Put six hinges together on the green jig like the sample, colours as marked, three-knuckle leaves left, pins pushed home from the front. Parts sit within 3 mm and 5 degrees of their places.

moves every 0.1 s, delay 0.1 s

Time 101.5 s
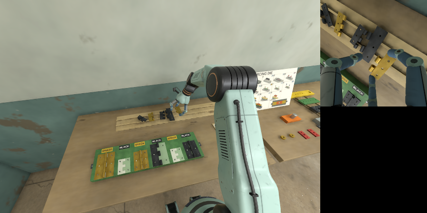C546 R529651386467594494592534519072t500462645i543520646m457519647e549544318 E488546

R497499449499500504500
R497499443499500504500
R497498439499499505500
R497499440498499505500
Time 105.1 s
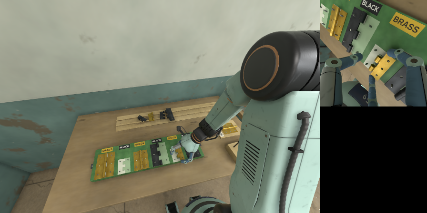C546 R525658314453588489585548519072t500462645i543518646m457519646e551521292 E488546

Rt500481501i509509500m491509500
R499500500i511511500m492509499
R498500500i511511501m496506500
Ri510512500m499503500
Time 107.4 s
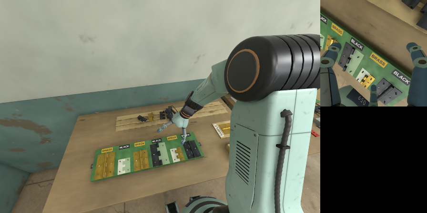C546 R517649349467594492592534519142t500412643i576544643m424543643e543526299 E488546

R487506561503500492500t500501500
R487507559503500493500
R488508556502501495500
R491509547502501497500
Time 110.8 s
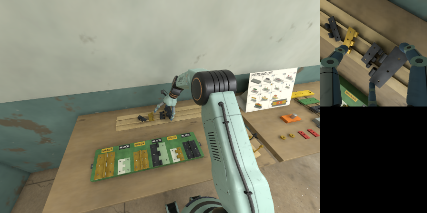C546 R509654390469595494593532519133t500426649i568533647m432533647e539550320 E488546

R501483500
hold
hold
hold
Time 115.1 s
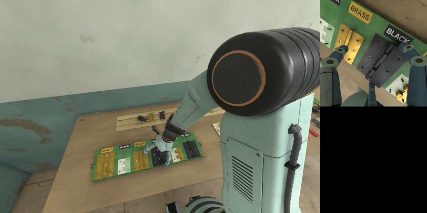C546 R498657315470595493593531520133t500426649i567532647m432532647e534519286 E488546

Rt500490497i503506500m498505500
R499500500t500487495i509510497m491510497
Rt500489496i510511496m491510496
R499500500t500494497i509510495m494509496
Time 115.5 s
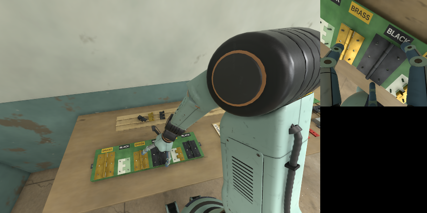C546 R498657315470595494593531520142t500414644i574540645m425540645e534519286 E488546

Ri503505498m498505498
R499499500i499502499m500502499
hold
Ri499500500
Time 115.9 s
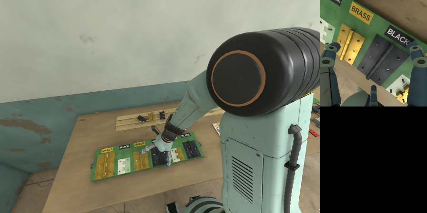C546 R497657315470595493593531520142t500412643i576544643m424544643e534519286 E488546

hold
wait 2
R500495500
R499488502
R495481509501497499500
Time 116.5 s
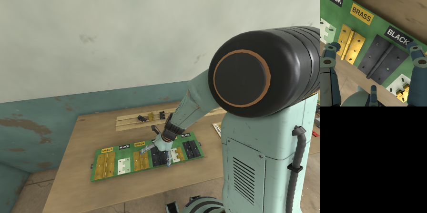C546 R497655315470595493593531520142t500412643i577544643m424544643e535518284 E488546

R490478517502494498500t500506503i495497503m504498503
R483484528503489497500t500512504i490494504m509495504
R476492539504485496500t500511503i490494503m509494503
R470500549506479494500i492495502m509495502
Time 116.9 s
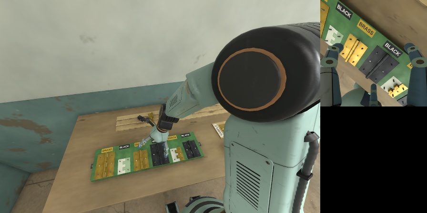C546 R490648327475597493590526535142t500422646i568539646m430540646e532519285 E488546

R467505555507475492500t500503500i489494500m512493500
R466507557507474491500i490494500m511494500
R465508557507474491500t500506500i490494500m510494500
R465509556507476491500t500509500i490494500m511494500
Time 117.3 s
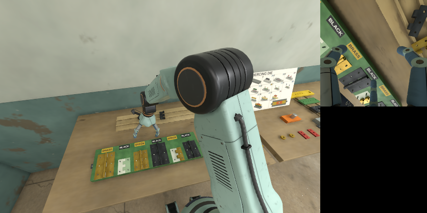C546 R476650351490599495572510569120t500426647i557533647m443533646e519532299 E488546

R467510553506480491500t500510500i490494500m511494500
R473510544504487494500t500509500i490494500m511494500
R480511534502494498500t500509500i490494500m510494500
R486509523501498500500t500509500i490494500m511494500
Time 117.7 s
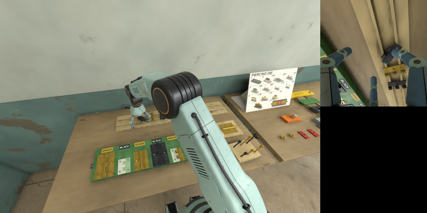C546 R464655371500600499557500582094t500438647i545526647m456526647e508551309 E488546

R492507513501499500500t500509500i490494500m510494500
R496503506t500509500i496498500m504497500
Rt500510500i495498500m503498500
Rt500510500
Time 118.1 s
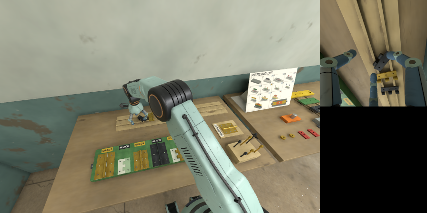C546 R462656375500600500556500583074t500450647i537521647m464521647e507555311 E488546

Rt500503500i499499500
Rt500503500i493496499m507496499
Rt500505500i499499500m501500500
hold
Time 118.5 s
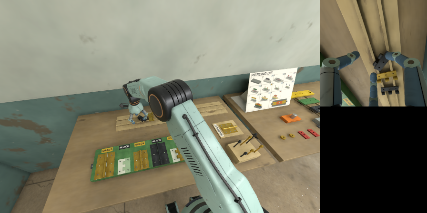C546 R462656375500600500556500583063t500456647i532519646m468519646e507555311 E488546

Rt500502500i501500500m499500500
Rt500502500i502501500m499501500
Ri501501500
R500501500
R501507500m499500500
R501513500
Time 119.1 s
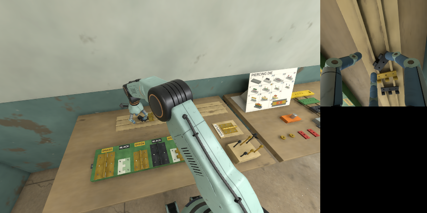C546 R462658375500600500556500583063t500460647i534520647m466520646e507555311 E488546

R501515500
R500514500t500506500i495497500m505497500
R500509500t500513500i490494500m510494500
R500505500t500513500i490494500m510494500
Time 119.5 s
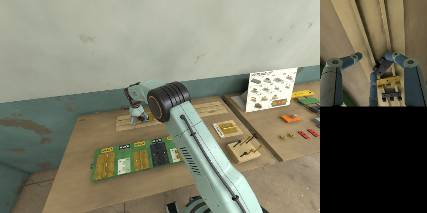C546 R462663375500600500556500583055t500465647i531518647m469518646e506558312 E488546

Rt500501500i498499500m501499500
Rt500502498i494497498m506497498
Rt500506497i488494495m512494496
Rt500512495i483491493m516492493
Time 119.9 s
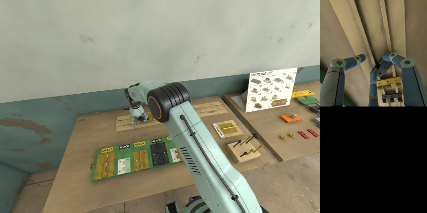C546 R462664374500600500556500583044t500472645i528514646m472514646e506558313 E488546

Rt500509497i484493494m516493494
R500500500
Rt500501500m514497496
hold
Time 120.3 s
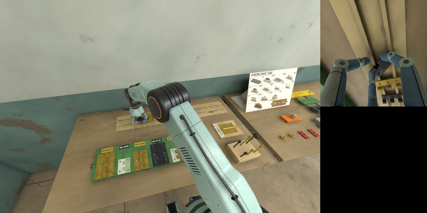C546 R462664374500600500556500583035t500481642i527510645m473510645e506558313 E488546

R500499500
R500498500
R500495500m515497495
R500491500t500497501i489500497m511499497
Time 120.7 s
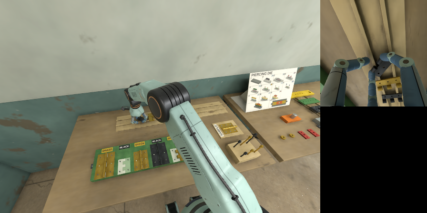C546 R462663374500600500556500583035t500481643i527510645m473510645e506558312 E488546

R500486500t500498500i487499496m513498496
R500481500t500499500i486498496m514497496
R500477500t500502499m515497495
R500476500
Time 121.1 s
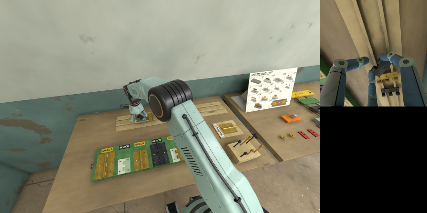C546 R462655374500600500556500583036t500479643i527510645m473510645e507554311 E488546

R500484500i486498495
hold
hold
hold
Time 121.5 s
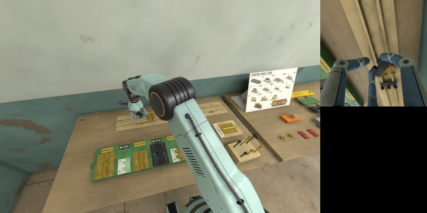C546 R462651374500600500556500583035t500481642i527509645m473510645e508552310 E488546

R500500503499505502500
R500501507498512505500
R501504511496524510500
R501508513494534514500
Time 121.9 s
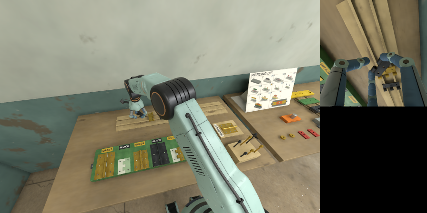C546 R462652377492600498571507570035t500481642i527509645m473510645e510553312 E488546

R502511511491539515500
R501514508488538515500
R501513505491527511500
R501512503495515506500
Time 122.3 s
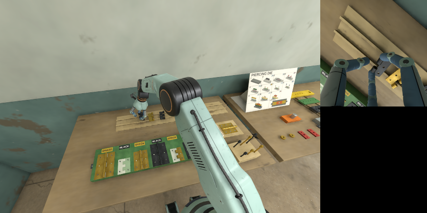C546 R462657381470595494592531524035t500481642i527509645m473510645e515556317 E488546

R499510500
R498510499
R498507499500500500500
R498505499i486498496
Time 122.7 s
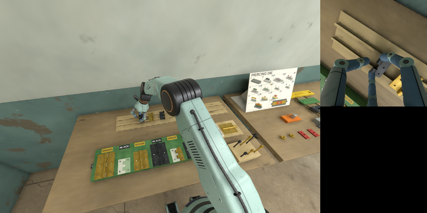C546 R461661381468594493593533519035t500481642i527509645m473510645e515558318 E488546

R498504500
R499504500
hold
hold
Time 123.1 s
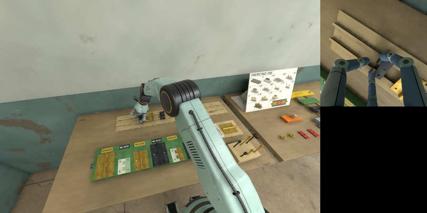C546 R461663381468594493593533519035t500481642i527509645m473510645e515559318 E488546

R500500500
hold
Ri487496495m514496495
Rt500496501i491498497m510498497
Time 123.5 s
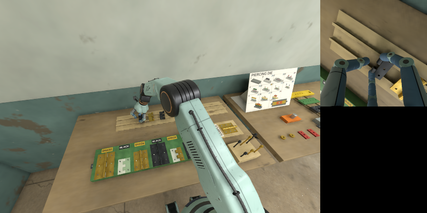C546 R461663381468594493593533519035t500481642i527509645m473510645e515559318 E488546

Rt500487503i500504500m500503500
Rt500480504i508509502m492508502
Rt500482503i509509502m491509502
Ri509510502m491510502
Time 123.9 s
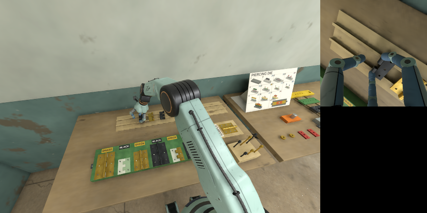C546 R461663381468594493593533519054t500463646i533515646m469513645e515559318 E488546

Ri504506501m492510502
Ri501504500m492511501
Rm493511501
Rm494510501
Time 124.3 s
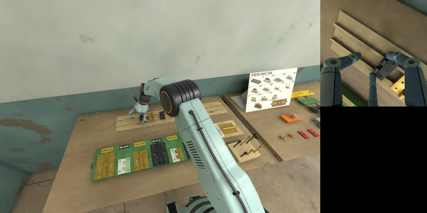C546 R461663381468594493593533519068t500459646i536521647m462522647e515559318 E488546

R499500500i499500500m501500500
R498499500m503496500
R497499499
R497500499
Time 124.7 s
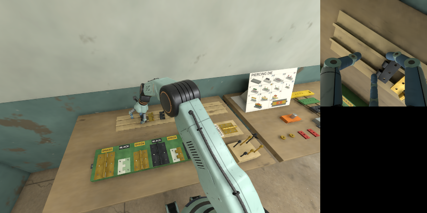C546 R460663380468594493593533519067t500459646i535521647m463522647e515559318 E488546

R498499500
Rm501499500
hold
hold
R500497500
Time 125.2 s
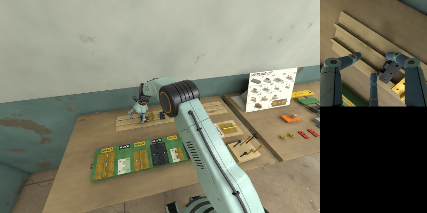C546 R459662380468594493593533519066t500459646i535521647m464521647e514559318 E488546

R500493500
R501488500
R502486500
R503488500
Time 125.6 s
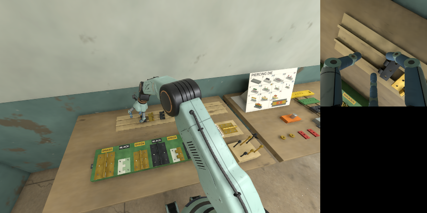C546 R460658380468594494593533519066t500459646i535521647m464521647e515557317 E488546

R504493499
hold
hold
hold
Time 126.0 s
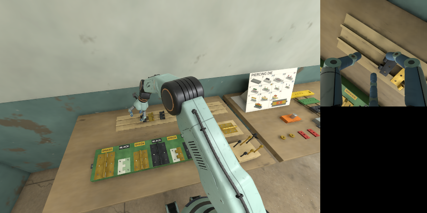C546 R461656380468594493593533519066t500459646i535521647m464521647e516555316 E488546

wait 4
Rt500488500i511506500m490506500
Rt500482500i516509500m484509500
hold
hold
hold
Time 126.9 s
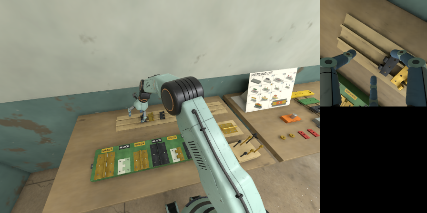C546 R461656380468594493593533519098t500442646i549529647m451528647e516555316 E488546

hold
hold
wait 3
R505503501500499500500
R509507502500498500500
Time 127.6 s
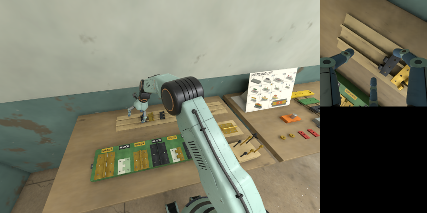C546 R462657380468594493592533520102t500441646i551530647m449529647e516555317 E488546

R508509503500497500500
R505510502
R502511501500499500500
R501512500t500508500i495497500m505497500
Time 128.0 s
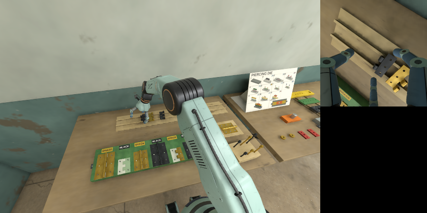C546 R464661381468594492592533522102t500441646i551530647m449529647e517558318 E488546

R500509500t500514500i490494500m510494500
R500506500i490494500m510494500
Ri490494500m510494500
Rt500508500i501500500m500501500
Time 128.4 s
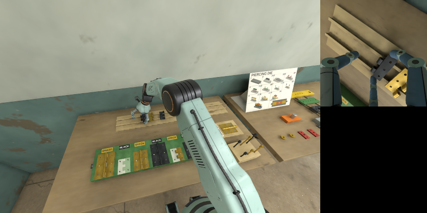C546 R464664381468594492592533522081t500454646i544524647m456524647e516559319 E488546

Rt500501500i497499500m503499500
Rt500503500i492497499m508497499
Rt500504499i486494498m514494498
Rt500506499i485493498m515493498
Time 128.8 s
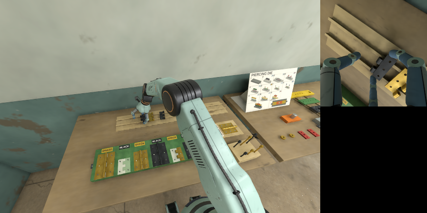C546 R464664381468594492592533522076t500459646i543523646m457523647e516559319 E488546

R500499500t500505499
R500498500
R500495500m514497498
R500492500
